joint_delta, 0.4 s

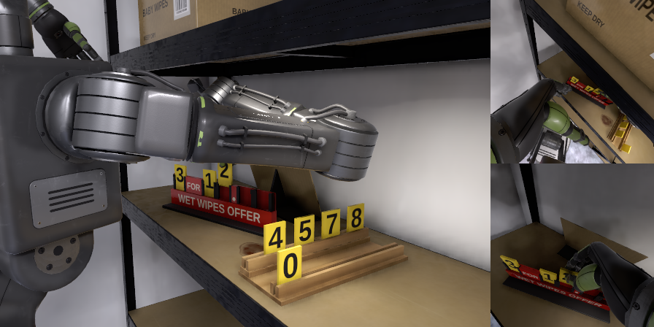R joints 77 38 -71 122 47 -77 96, 483 -29 147, 10 46 -88, 99 -10 6, 0, tips 15 38 124, 24 53 125, 6 53 125, -10 42 56, -22 42 51. L joints 136 68 -66 133 121 -93 136, 271 156 384, 15 -76 -63, -75 -50 43, 96, tips 15 12 123, 21 -106 124, 4 -106 125, -13 -107 122, -28 -104 102. Torso joints 463. Base. Camera -258 -628 318, 79 58 -18, 59 -81 -1

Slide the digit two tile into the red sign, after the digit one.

R480503492503476510503500t502518493i498490496m499490495r500500501l500500500 B500500500
